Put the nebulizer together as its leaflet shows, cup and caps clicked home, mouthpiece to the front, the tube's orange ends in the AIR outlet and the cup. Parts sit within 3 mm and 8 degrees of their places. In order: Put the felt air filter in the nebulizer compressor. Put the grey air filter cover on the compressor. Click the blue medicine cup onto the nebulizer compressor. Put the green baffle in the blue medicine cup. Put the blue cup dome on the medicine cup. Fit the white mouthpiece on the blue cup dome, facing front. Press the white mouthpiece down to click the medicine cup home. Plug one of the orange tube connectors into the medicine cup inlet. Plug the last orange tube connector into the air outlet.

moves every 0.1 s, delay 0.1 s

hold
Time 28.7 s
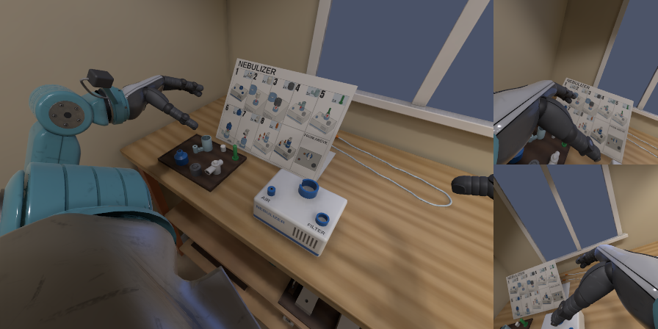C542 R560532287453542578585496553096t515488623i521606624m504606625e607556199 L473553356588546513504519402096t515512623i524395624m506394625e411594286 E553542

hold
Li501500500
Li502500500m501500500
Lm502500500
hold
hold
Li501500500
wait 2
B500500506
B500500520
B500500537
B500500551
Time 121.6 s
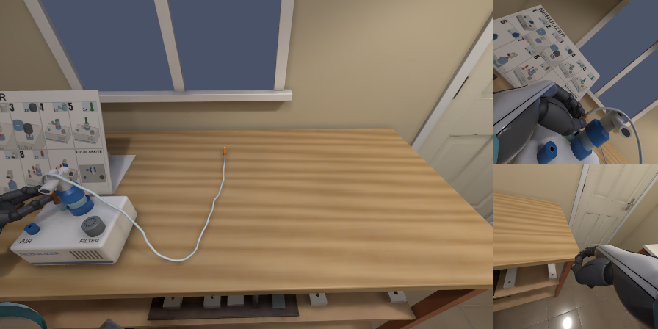C541 R632588256465593514563512577000t533578594i528610621m505540564e616525161 L390589328587495549549501413006t516464624i524445625m507442625e403597226 E524541

L500512500
hold
hold
hold
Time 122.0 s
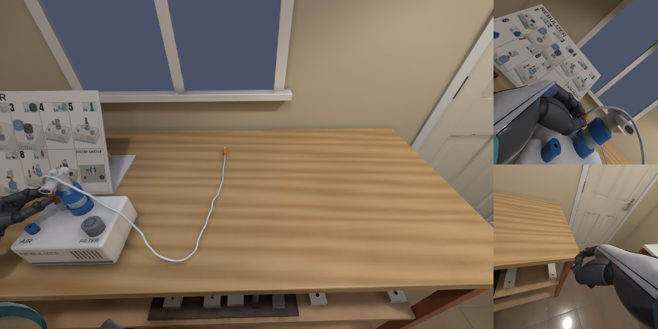C541 R632588256465593514563512577000t533578594i528610621m505540564e616525162 L390591328587494549550501413005t516463624i524445626m507442626e403598227 E524541

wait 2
L500505500t501483493i498510496m499509495
L500503500t500494498i499500499m499501498
L500502500t499507500i501490500m500492499
L500501500t498512501i499485501m500490500
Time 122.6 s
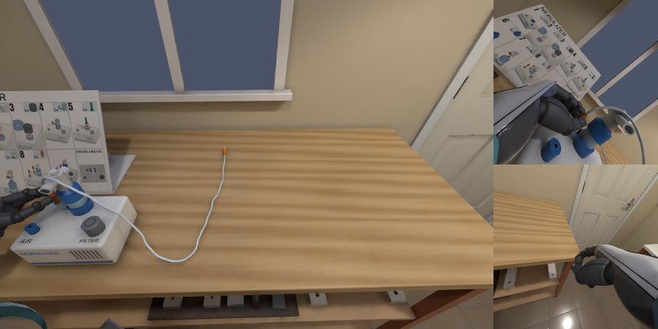C541 R632588256465593514563513577000t533578594i528610621m505540564e616525161 L390591328587495549549501413006t517464624i525444626m507441625e403598226 E524541

L500500500t498514501i499487500m500489501
L499498499t499509500m500494500
L493497495t500503500i500499499m500498500
L485495492m500501500
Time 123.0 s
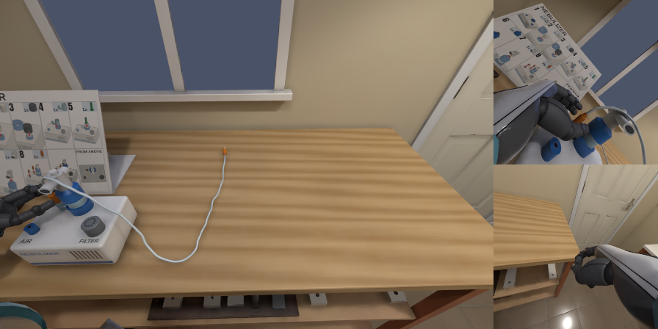C541 R632588256465593514563513577000t533578594i528610621m505540564e616525161 L390591327587495549549500413031t515476625i524430626m507430625e403597225 E524541

L480486489
L480474488e486485494
L486462492e484481491
L495453497e484480491
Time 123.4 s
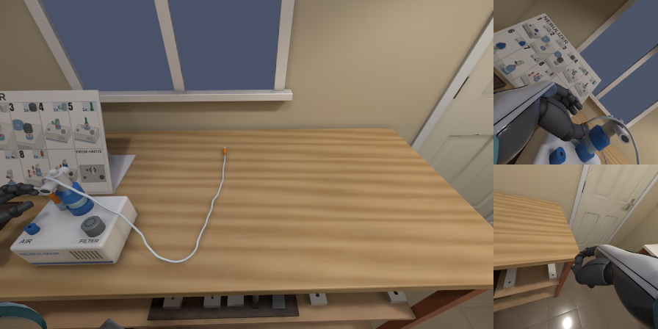C541 R632588256465593514563512577000t533578594i528610621m505540564e616525161 L383585323587495550550500413031t515476625i524430625m507431625e400594224 E524541

L500449500e485480492
L500447500e485479493
L500448500e485480497
L500449501e487486503
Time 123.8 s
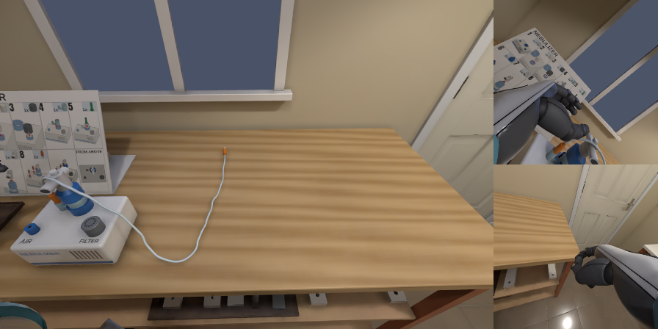C541 R632588256465593514563512577000t533578594i528610621m505540564e616525161 L381565322587496549549500413031t515476625i524430625m507431625e393585221 E524541

L500452501e488488505
L500458500e489490507
L500467500e492495508
L500477500
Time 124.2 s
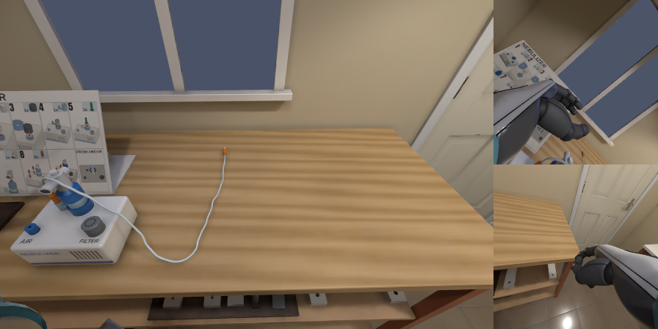C541 R632588256465593514563513577000t533578594i528610621m505540564e616525161 L381545323587496549549500413031t515476625i524430625m507431625e387579223 E524541

L500487500
hold
L500499500
hold
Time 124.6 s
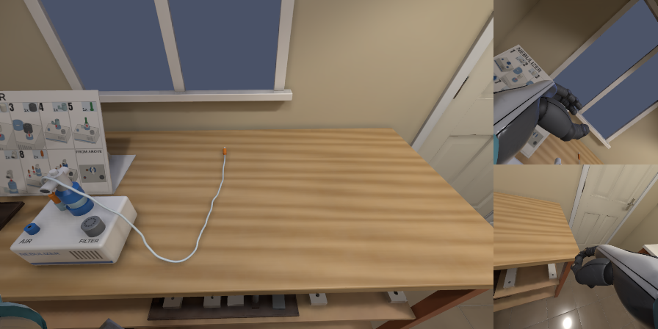C541 R632588256465593514563513577000t533578594i528610621m505540564e616525161 L381538323587496549549500413031t515476625i524430625m507431625e385577224 E524541

hold
B501499497
B503497487
L500500500 B507494473
B510491460
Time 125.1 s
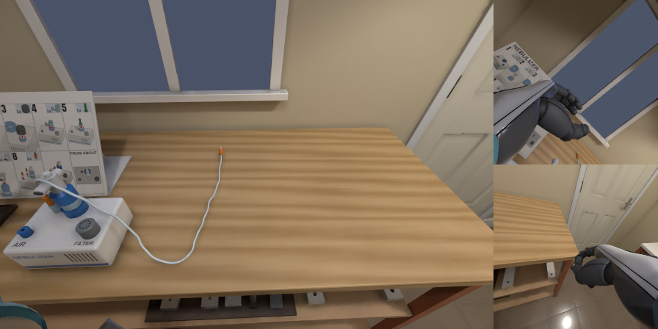C541 R633587256465593514563512577000t533578594i528610621m505540564e616525162 L381538323587495549549500413031t515476625i524430625m507431625e385577223 E524541

B513488448
B516486439
B517484432
B518483428
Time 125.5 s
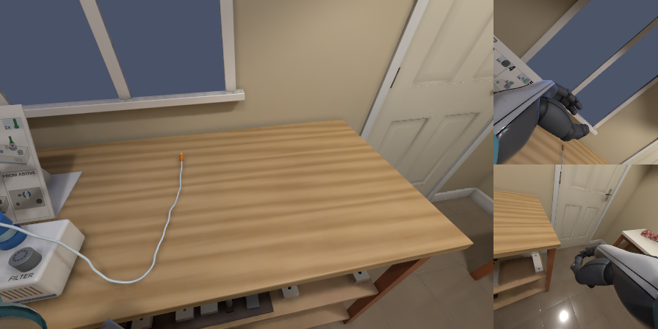C541 R632588256465593514563512577000t533578594i528610621m505540564e616525164 L381538323587495549549500413031t515476625i524430625m507431625e384577221 E524541

B518483427
B518483428
B516484433
B515486440
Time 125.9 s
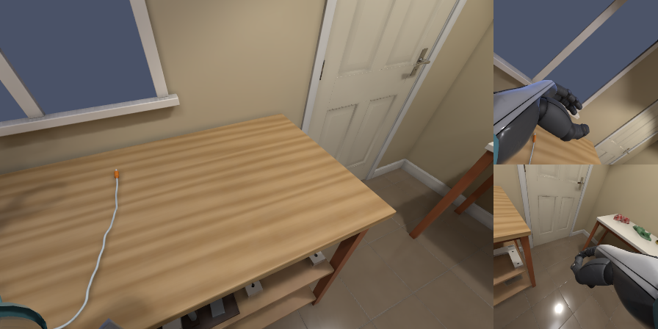C541 R632588255465593514563512577000t533578594i528610621m505540564e616525164 L381538323587495549549500413031t515476625i524430625m507431625e384577221 E524541

B512488450
B510491461
B506495474
B503498488
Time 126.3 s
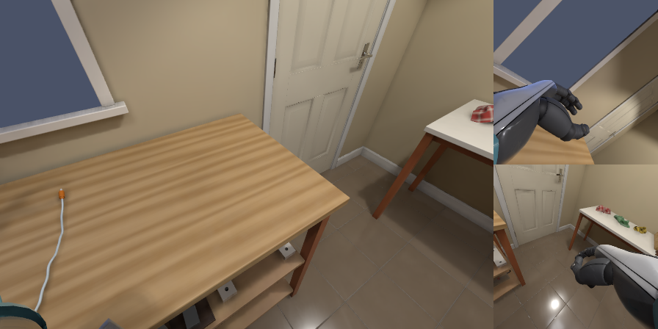C541 R632588256465593514563512577000t533578594i528610621m505540564e616525162 L381538323587495549549500413031t515476625i524430625m507431625e384577223 E524541

hold
hold
hold
hold
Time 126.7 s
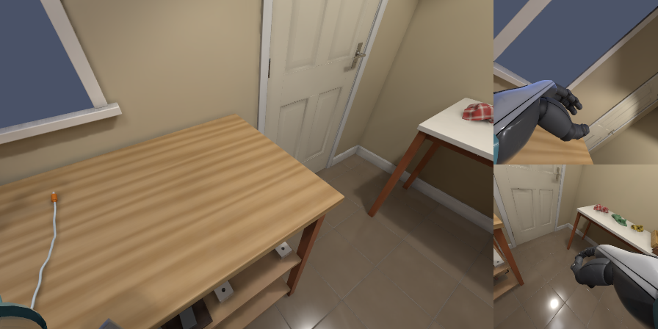C541 R632588256465593514563512577000t533578594i528610621m505540564e616525161 L381538323587495549549500413031t515476625i524430625m507431625e385577224 E524541

hold
E512497
E537492
E571485
E603478
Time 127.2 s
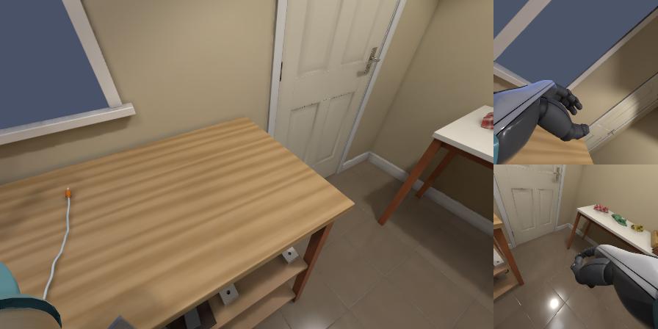C540 R634588244466593516569513571000t533578594i528610621m505540564e610526151 L390539332591495542542500409031t515476625i524430625m507431625e385578234 E529540

E627473
E640470
E639470
E625473
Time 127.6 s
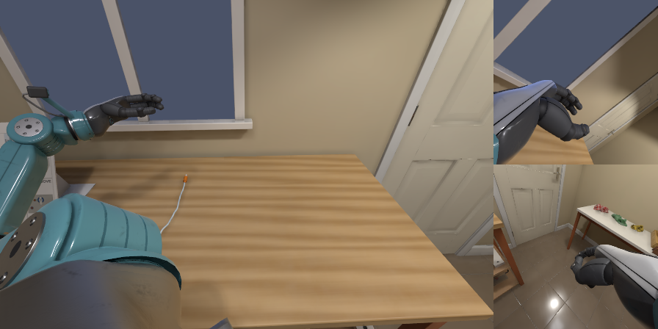C533 R623591172480593531596513525000t533578594i528610621m505540564e554528105 L459541373599495489489500401031t515476625i524430625m507431625e404580291 E560533

E599479
E564487
hold
hold
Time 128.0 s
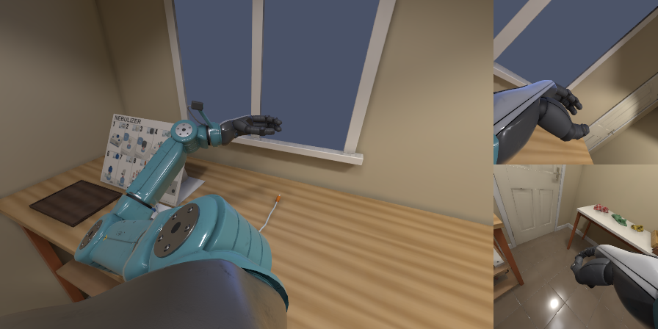C528 R591593126494593537598513485000t533578594i528610621m505540564e501530093 L520543377587495450450500413031t515476625i524430625m507431625e438582323 E583528

hold
hold
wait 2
L500500502501502502500t500501500i500499500m500499500
L501501505503505505500
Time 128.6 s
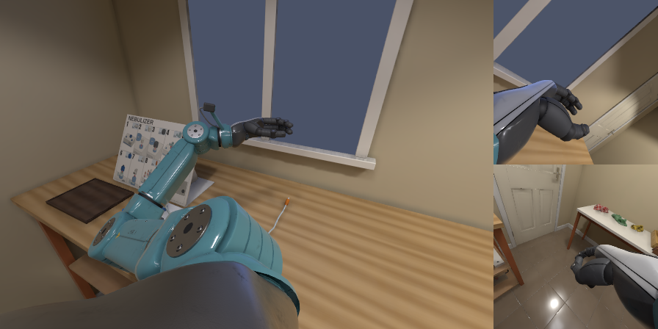C528 R588593124495593537598513482000t533578594i528610621m505540564e498530093 L524543376585495448448500415031t515476625i524430625m507431625e440582325 E585528

L502502508506508508500e510490521
L503502510507510510500e515490526
L503504512508511511500
L504505512509512512500
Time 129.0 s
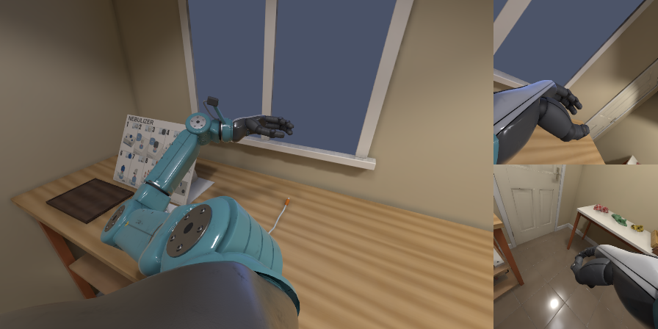C528 R588593124495593537598512482000t533578594i528610621m505540564e498530093 L525545379580508440440500420032t515477625i524430625m507430625e444579332 E585528

L504506512511512512500e521483528
L505508512511512511500e524485527
L505509512511512510500
L505510512512512510500
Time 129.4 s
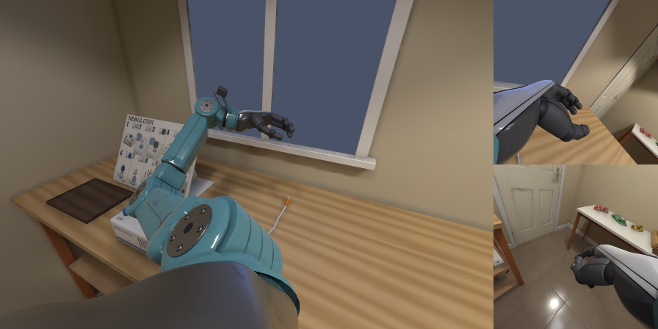C528 R588593124495593537598512482000t533578594i528610621m505540564e498530093 L526548383565529430427500432032t515477625i524429625m507430625e452572344 E585528

L505511511513512510500
L506513511513512509500
L506515511513513508500
L506516511513513508500
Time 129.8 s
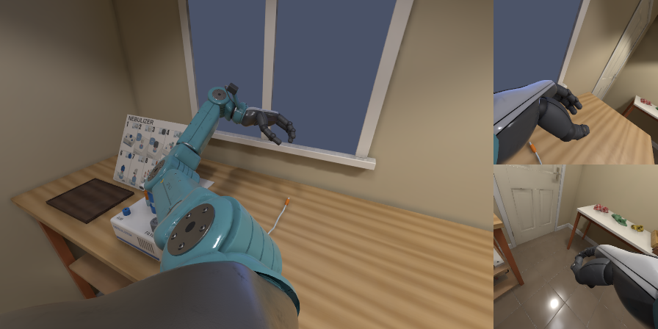C528 R588593124495593537598513482000t533578594i528610621m505540564e498530093 L527554388547549427416500446032t515477625i524429625m507430625e460563352 E585528

L506517510514512508500
L506519510514512507500e522491510
L506521510514512506500
L507522510515512505500
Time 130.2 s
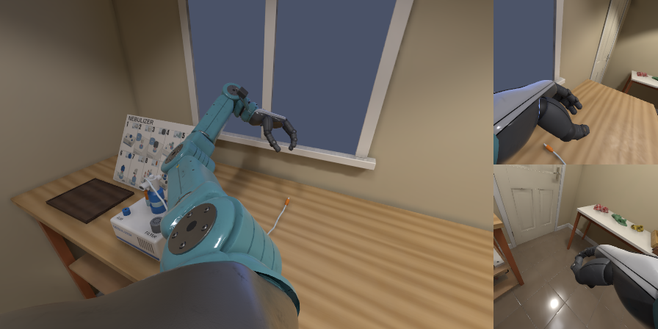C528 R588593124495593537598513482000t533578594i528610621m505540564e498530093 L529562393528567431407500462032t515477625i524429625m507430625e469557357 E585528

L507524510515512505500
L507525510515512504500
L507527510515512503500
L507529509516512502500
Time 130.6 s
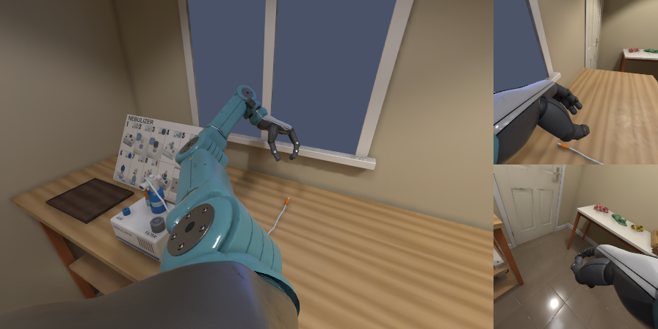C528 R588593124495593537598513482000t533578594i528610621m505540564e498530093 L531572397512582443402500479032t515477625i524429625m507430625e476554359 E585528

L507531509516512502500
L507533509516512502500
L508536509515512501500
L508538508515513499500
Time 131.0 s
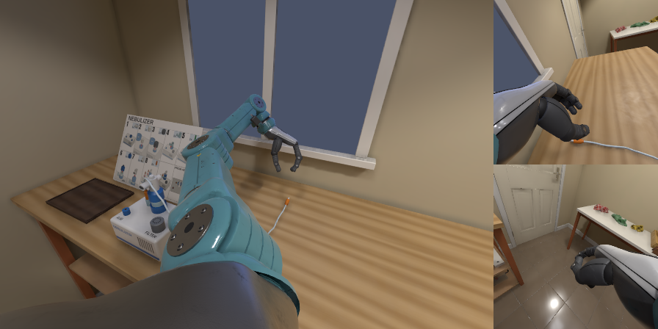C528 R588593124495593537598513482000t533578594i528610621m505540564e498530093 L534585402501592462400499496032t515477625i524429625m507430625e479554360 E585528

L508540508515512498500
L507541508516512498500
L506542508515511498500
L506540507513511498500
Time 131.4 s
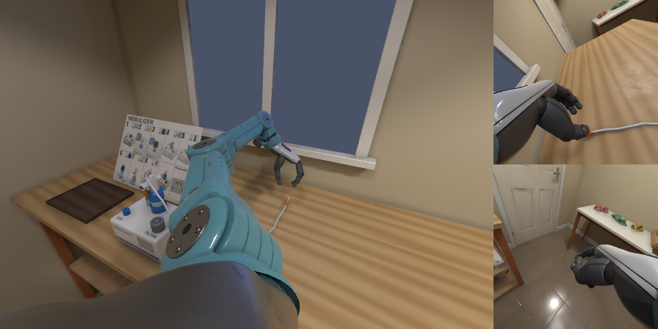C528 R588593124495593537598513482000t533578594i528610621m505540564e498530093 L537602406497599483401500514032t515477625i524429625m507430625e480556360 E585528

L504533505510508498500
L503524503508506498500
L501514501
L500505501502501499500
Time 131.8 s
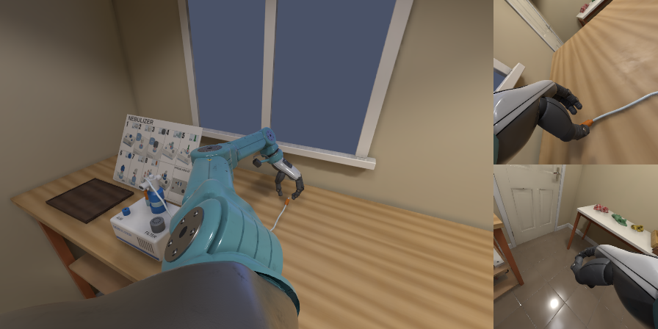C528 R588593124495593537598513482000t533578594i528610621m505540564e497530093 L539616409499600499404499527032t515477625i524429625m507430625e481560360 E585528

L500501501
hold
hold
hold
L500507500
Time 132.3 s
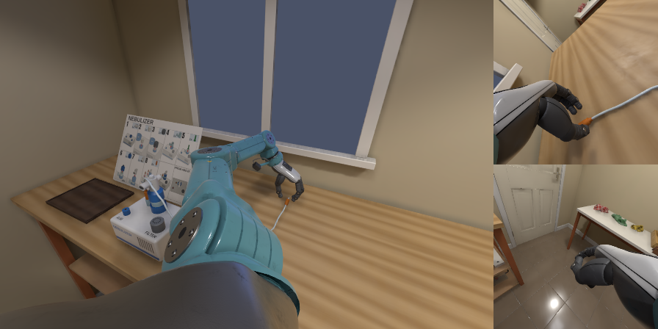C528 R588593124495593537598513482000t533578594i528610621m505540564e497530093 L539618409500600500404500528032t515477625i524429625m507430625e481560359 E585528

L500513500
L500516500499500500500
L500514500
L500509500
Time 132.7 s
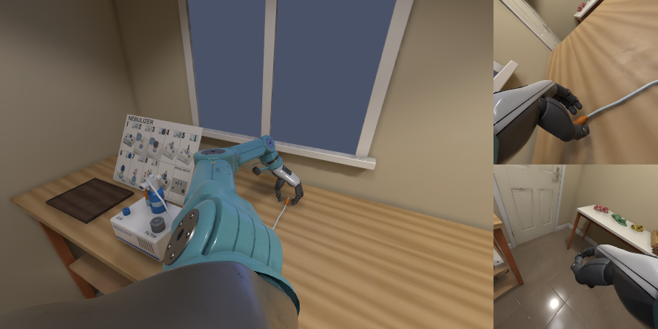C528 R588593124495593537598513482000t533578594i528610621m505540564e497530093 L539623409500600499404500527032t515477625i524429625m507430625e482561359 E585528

hold
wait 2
Lt500494500i500504500m500505500
hold
Lt500494500i500504500m500506500
